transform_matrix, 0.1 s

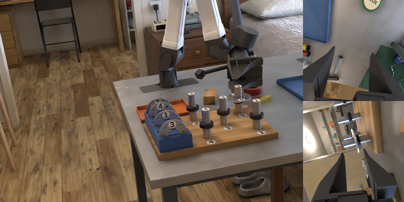R 368 -191 75, 95 -25 -18, -17 4 -98, 41. L 388 220 126, -1 -7 -100, 1 100 -7, 75. Camera 1521 -678 509, -92 20 -35, 24 96 -10
right matrix: -0.252 -0.172 0.952 0.368 -0.968 0.038 -0.249 -0.191 0.006 -0.984 -0.176 0.075; gripper: 0.041
left matrix: -1.000 0.008 -0.014 0.388 0.009 0.997 -0.070 0.220 0.013 -0.070 -0.997 0.126; gripper: 0.075

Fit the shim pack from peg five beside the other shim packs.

right matrix: -0.272 -0.169 0.947 0.381 -0.962 0.044 -0.268 -0.195 0.003 -0.985 -0.175 0.072
